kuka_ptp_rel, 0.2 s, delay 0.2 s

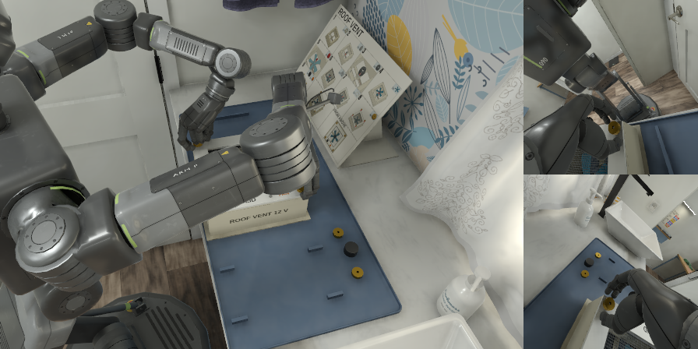R joints 105 17 -119 74 100 -107 162, 502 -200 112, 0 0 -100, -38 -92 0, 32, tips 15 24 124, 24 70 126, 6 71 125, -10 40 63, -21 40 56. L joints 93 19 -98 82 126 -102 -118, 386 73 111, 0 -1 -100, 100 -3 0, 32, tips 15 -23 124, 24 -71 126, 6 -71 125, -10 -39 63, -21 -39 58. Torso joints 347. Base. Camera 38 -630 822, 42 53 -74, 80 -61 2

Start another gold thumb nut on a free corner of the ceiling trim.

R: PTP_REL {A1 3.27, A2 -0.82, A3 -2.96, A4 0.10, A5 3.26, A6 0.87, A7 -1.00}
R: GRIP(32.2)
R: SET_middle({middle_x 0.0, middle_y -1.1, middle_z 0.0})
R: SET_ring({ring_x 0.0, ring_y 0.0, ring_z 1.4})
L: PTP_REL {A1 1.39, A2 0.03, A3 0.32, A4 0.07, A5 1.28, A6 -0.84, A7 0.48}
L: GRIP(32.1)
L: SET_ring({ring_x 0.1, ring_y -1.0, ring_z 0.5})
